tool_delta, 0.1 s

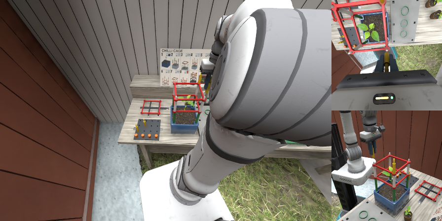R 204 316 440, 0 100 -1, 100 0 -2, 14. Base. Head -18 48. Camera 735, 0 74 67, 100 0 0

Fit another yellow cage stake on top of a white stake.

R501500504500500500486 E501500
